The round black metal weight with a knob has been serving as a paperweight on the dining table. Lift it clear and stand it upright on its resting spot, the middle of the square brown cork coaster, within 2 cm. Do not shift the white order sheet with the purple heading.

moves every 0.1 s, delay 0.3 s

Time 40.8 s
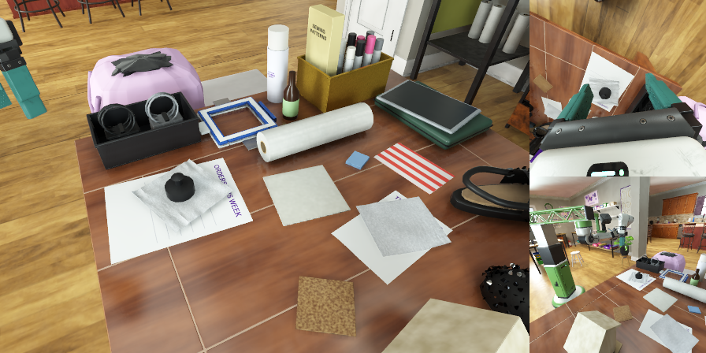C543 R402576368511598486414516548094e326562367

hold
R504504501499497500500
R511511503496492499500e502503501
R516516505494487498500e498501499
R516516506493484498500e499501499
R515515505493483497500e498502498
R515514505493483497500e498504498
R514513505493483497500e498503498
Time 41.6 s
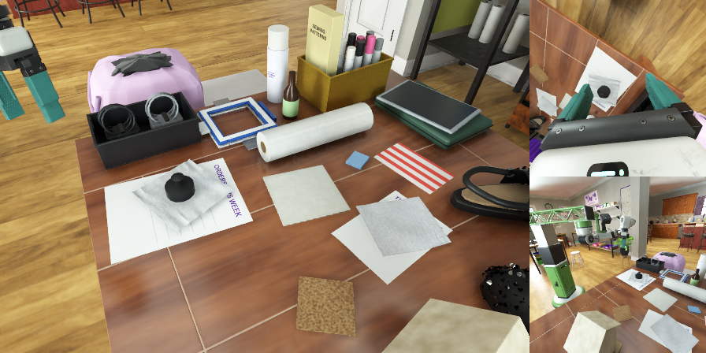C543 R408582370517597480407522528094e326562367

R514512505493484497500e498504498
R513512505493484497500e499508498
R513511505493483497500
R512510504493483498500
R512510504492483498500
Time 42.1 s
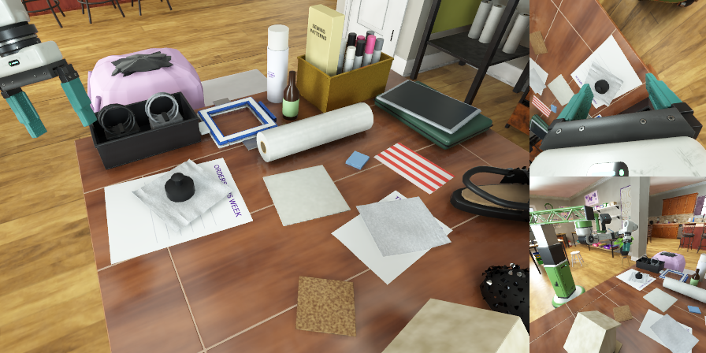C543 R415589373527593475404528499094e325565366

R512510505492483497500
R512510505493483497500
R512510505493484498500
R512510505493484498500e503519497
R511510505493483497500
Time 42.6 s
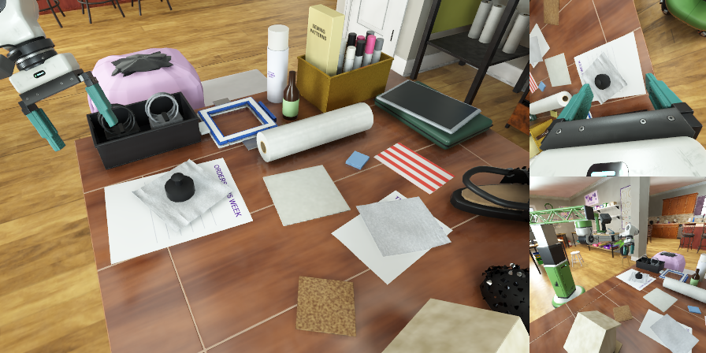C543 R422595375540587473411530465094e326572365

R511509505493483497500
R511509505493483498500
R512510505493483498500
R512510505493484497500
R512511505493484497500
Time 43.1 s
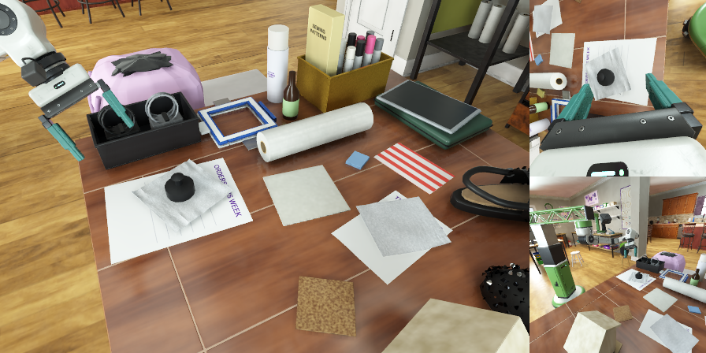C543 R428600378552582476428526436094e326581362

R512511505492483497500
R511511505493483498500e499510494
R511511506493483498500e499509495
R512512506493483498500e500513494
R513513506493483497500e502514494
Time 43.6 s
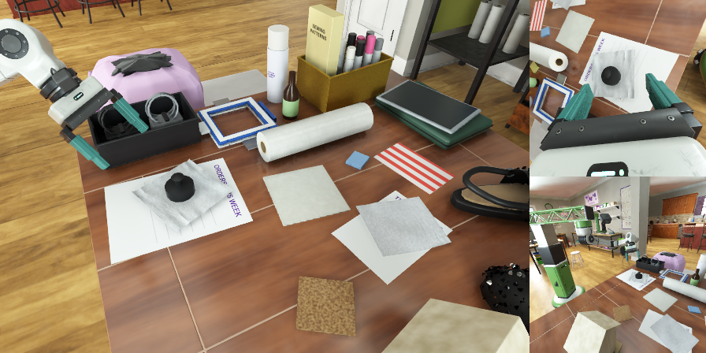C543 R434606381562576483453519414094e327589359

R513514505493484497500
R514516505493484498500
R515518505493484498500
R514517504493485498500
R511515503495488498500
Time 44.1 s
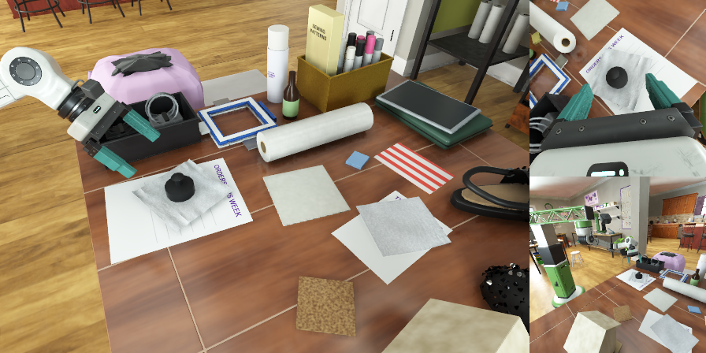C543 R442615385570571494486507401094e328596357

R507510501497493499500
R503505500
R501501500500499500500
hold
hold
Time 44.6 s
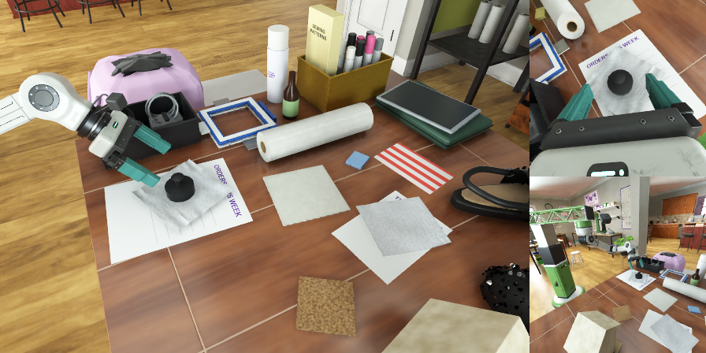C543 R446620386572569500500500400094e331601355

R503505500
R508513499
R512520499e508508500
R514523499e510509500
R514522498e511510499
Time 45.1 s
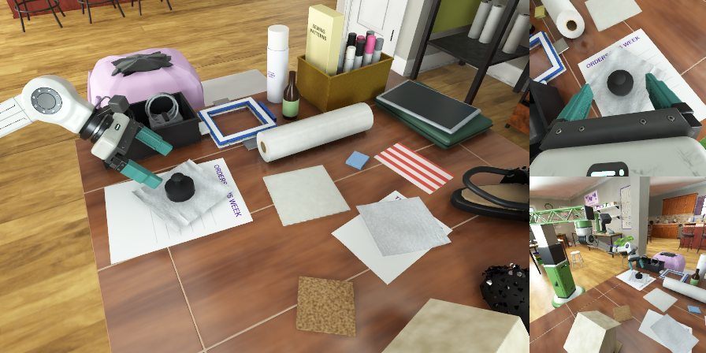C543 R448623386572569500501500400094e332603354

R512519499500500500460e510509499
R509515499500500500460e507506500
R507511500500500500460
R504505500
hold
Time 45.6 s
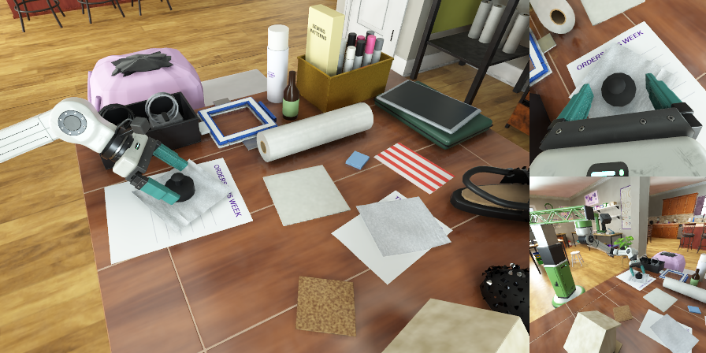C543 R455634385572569500501500400094e337607354

R500500500500500500464
hold
hold
hold
hold
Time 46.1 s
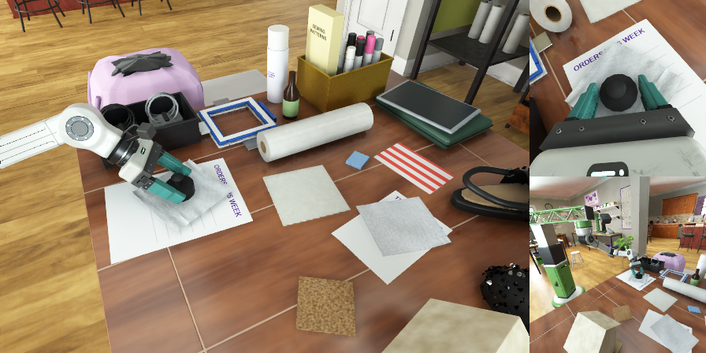C543 R456635385572569500500500400063e338608354

hold
R500492499
R501483498
R505472495500501500500
R509465491501503499500
R520468481501505499500e513484519
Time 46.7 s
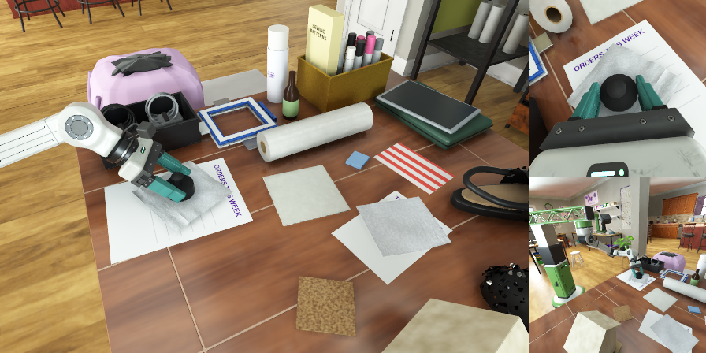C543 R456633385572570500501500400062e338607356

R529475471500507500500e522485522
R536484464500509500500e531491520
R538491462500510499500e535495517
R539496462500511499500e537497514
R538498462500511500500e540497513
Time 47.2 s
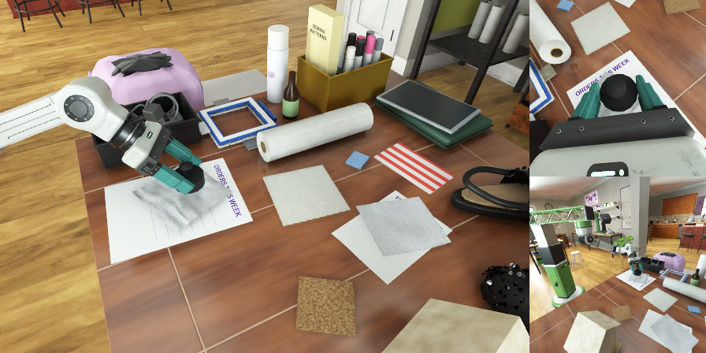C543 R468619373571570493490500401062e347600366

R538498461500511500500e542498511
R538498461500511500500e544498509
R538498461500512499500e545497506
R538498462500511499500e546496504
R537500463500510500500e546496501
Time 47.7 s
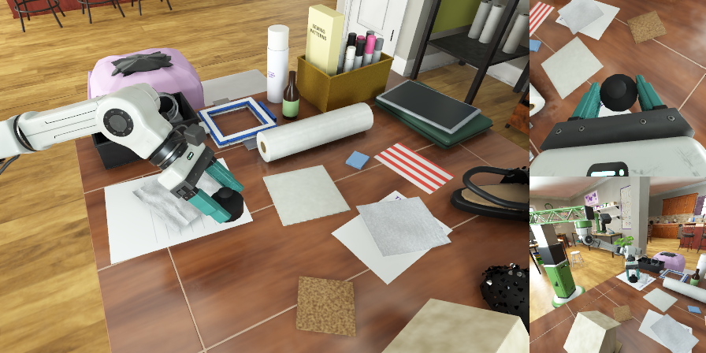C543 R489619353568570479470500405062e369598372

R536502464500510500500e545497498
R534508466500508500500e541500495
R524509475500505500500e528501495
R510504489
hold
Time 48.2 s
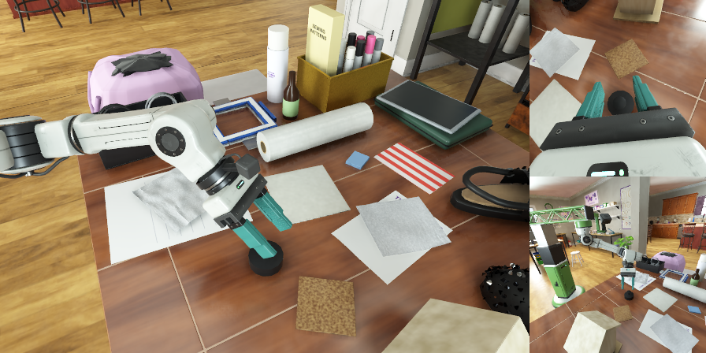C543 R509620333563570466452500412052e394597373

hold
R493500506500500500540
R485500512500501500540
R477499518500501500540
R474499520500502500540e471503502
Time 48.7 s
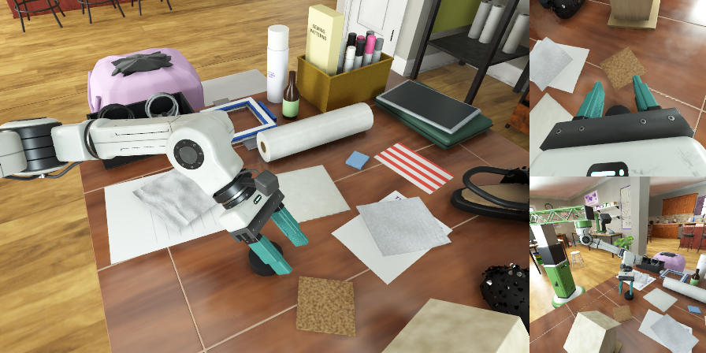C543 R511621331562570465451500413052e396597372

R475500521500502500532e473502502
R478500518e476502501
R482499514499501500500e481502500
R487499511
R493500506
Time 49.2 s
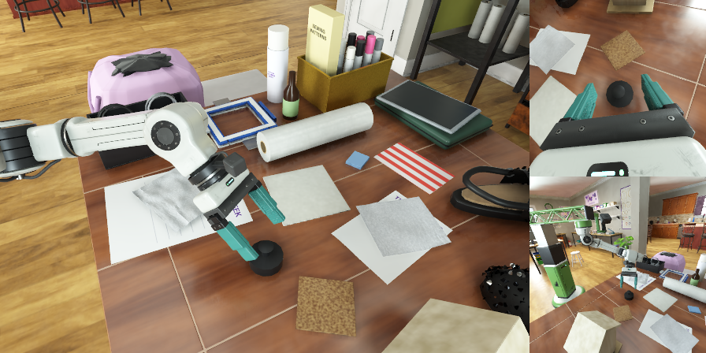C543 R497621342562570463449500414093e382599373

hold
hold
hold
R504508497
R509516494
R512522491
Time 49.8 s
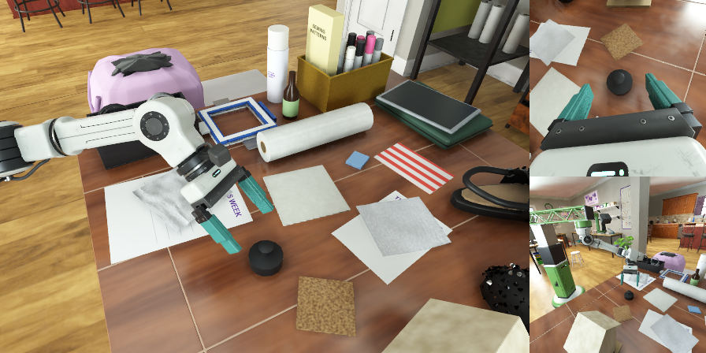C543 R495621344561569462448500414094e378599372

R512523491
R511521493
R509518494500500500460
R507513496501500500460
R505509496501500500460e504501499
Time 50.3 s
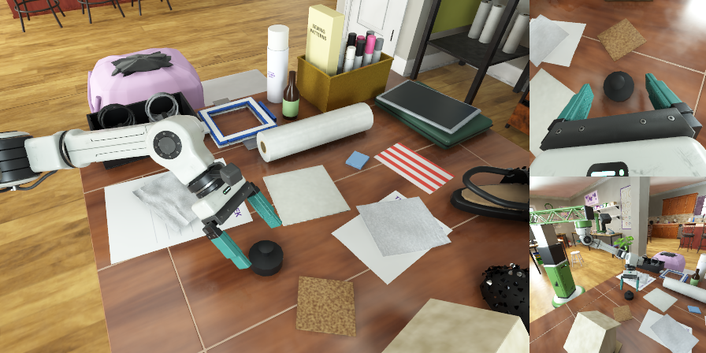C543 R500630341561569462448500415094e383605369

Re502499500
hold
R500499500500500500468
hold
hold
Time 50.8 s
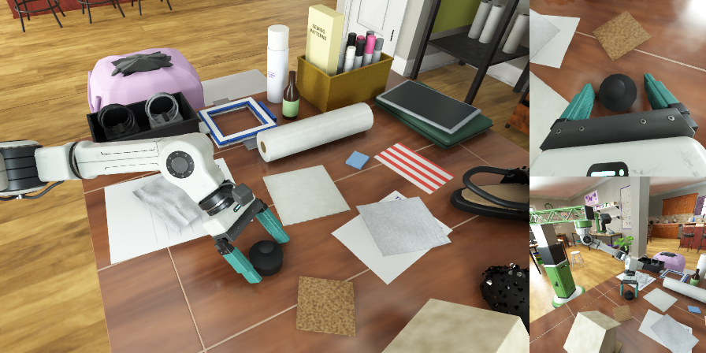C543 R503636339561570463448500415080e385606368

hold
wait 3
R500492499
R502483498
R507473494
R512470488499501499500e517483509
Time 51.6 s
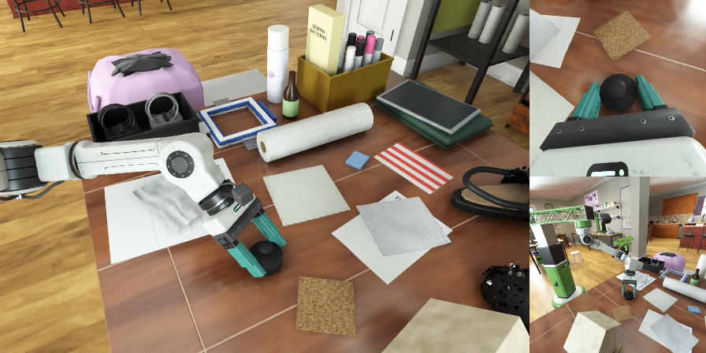C543 R503636339561570463448500415063e385606368

R520477480499502499500
R527489475500502500500
R527499474
R522502478500501499500
R517503483
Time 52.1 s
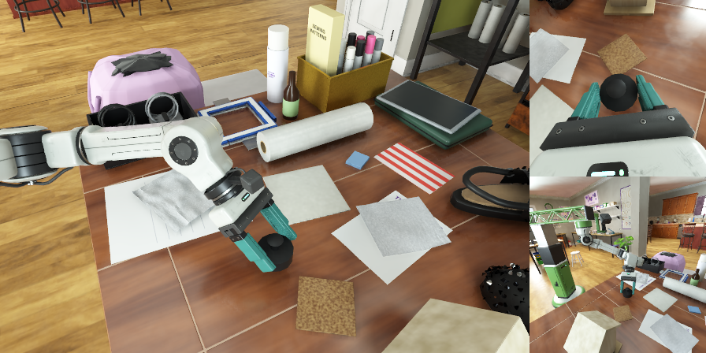C543 R509625333560569461446499416063e397599371

R513503488e515497496
R507501493
hold
hold
hold
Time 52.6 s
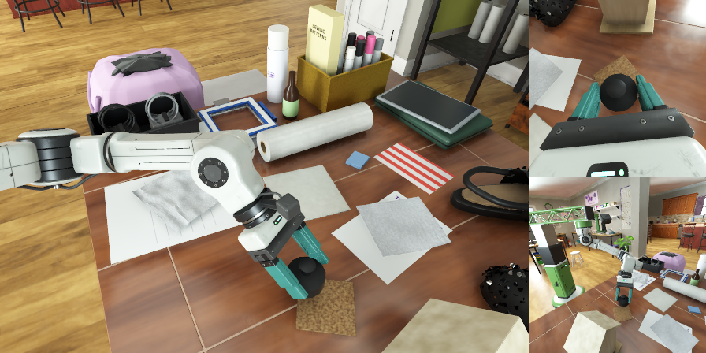C543 R520626323560569460445500416063e406599368

hold
R506503496
R513507492
R516511490
R514511492
R510511493
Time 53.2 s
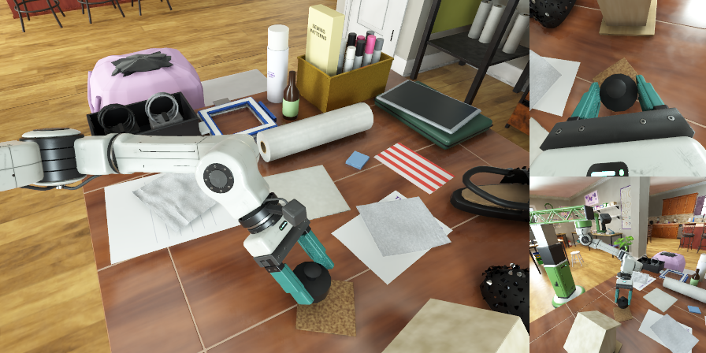C543 R523628321560569460445500416063e409599367

R506510495
R502507499
R501505499500500500531
hold
hold
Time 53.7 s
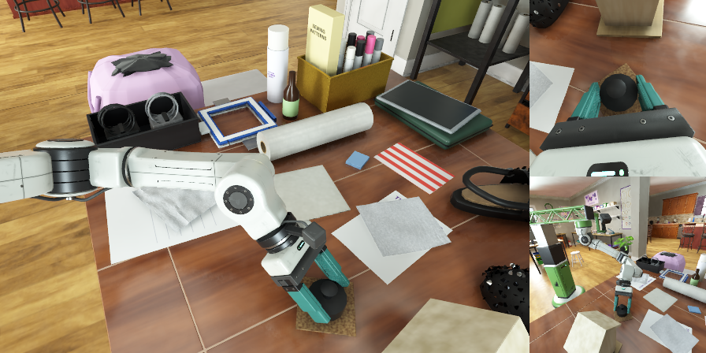C543 R528635318560569460445500416063e413602363

hold
hold
hold
hold
hold
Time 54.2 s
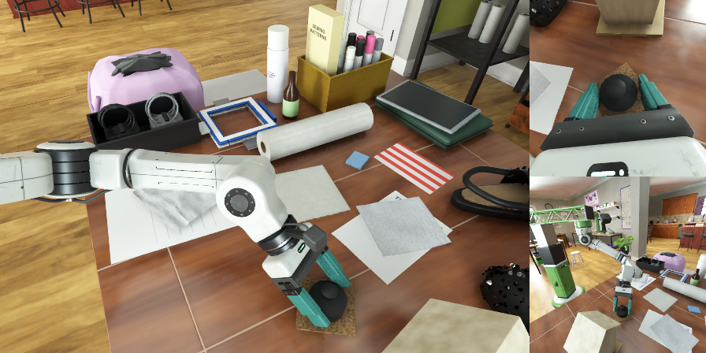C543 R528635318560569461445500416079e413602363

R499499501
R496493502
R493485504e495491508
R490476507e493486512
R488471509
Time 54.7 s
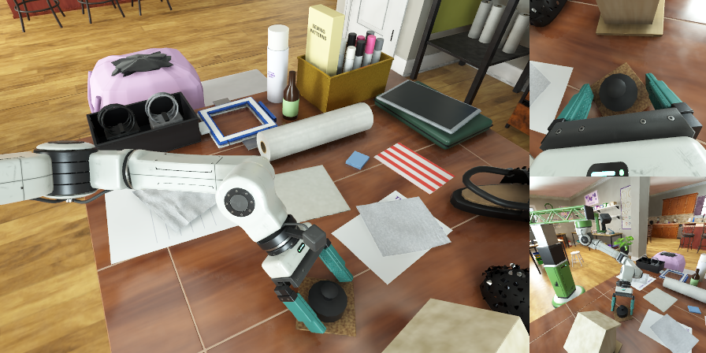C543 R527634318560569460445500416094e413602363

R487467508
R488466507
R491469506
R493473505e497484509
R494478504
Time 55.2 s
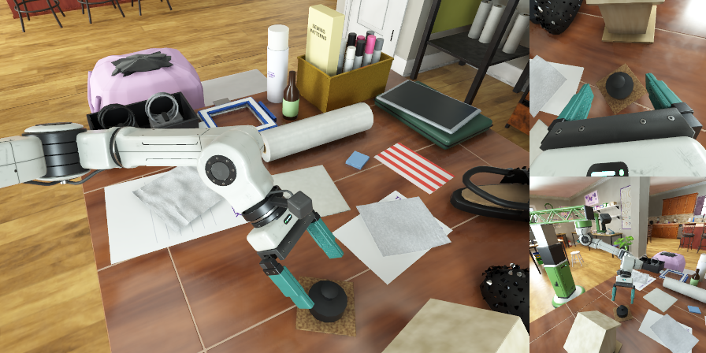C543 R521619322560569461445500416094e408595369

R495483503
R498490501
hold
hold
hold
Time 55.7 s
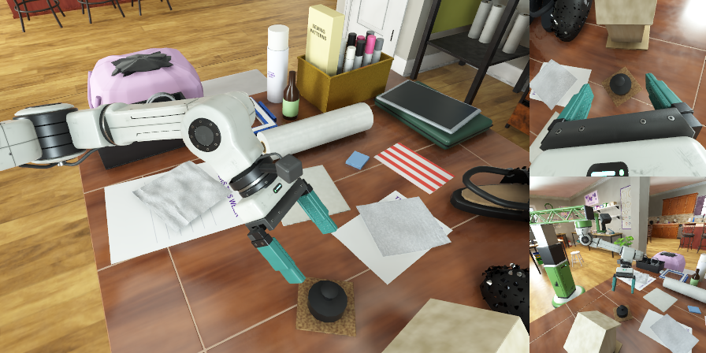C543 R518609324560569461445500416094e407589373

hold
hold
hold
hold
hold
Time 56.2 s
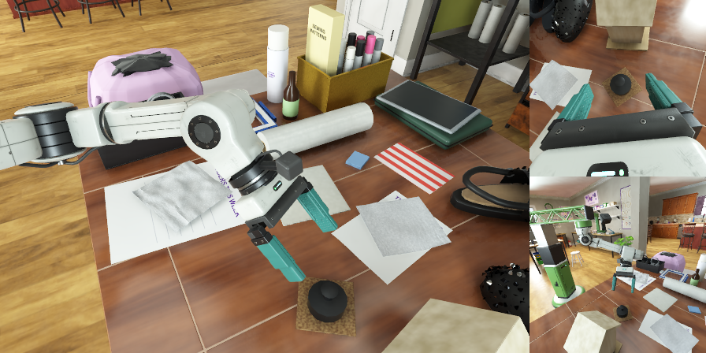C543 R519608324560569460445500416094e407589373

hold
hold
hold
hold
hold
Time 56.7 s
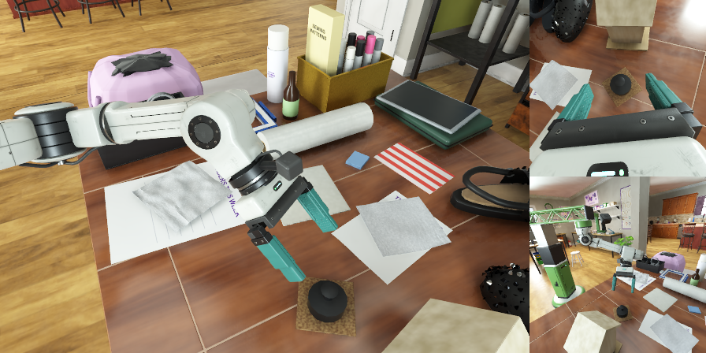C543 R519608324560569460445500416094e407589373

done
